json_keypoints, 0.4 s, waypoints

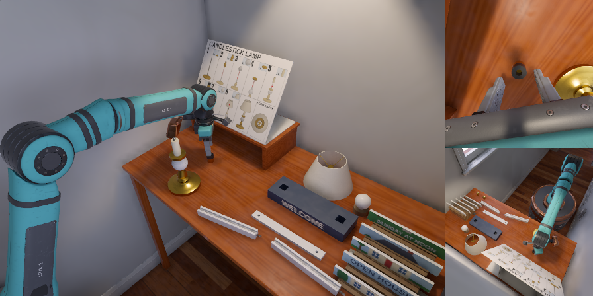R 859 3 71, 0 0 -100, -81 -58 0, 52. Base. Camera 177 -690 816, 58 53 -61, 62 -78 -8
{"arm": {"points": [858.3, 3.2, 190.5, 888.1, 24.1, 70.6, 829.1, -18.0, 70.5]}, "base": [0.0, 0.0, 0.000]}

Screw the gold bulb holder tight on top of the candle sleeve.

{"arm": {"points": [858.2, 3.3, 145.0, 887.9, 24.2, 25.0, 828.9, -17.9, 25.0]}}
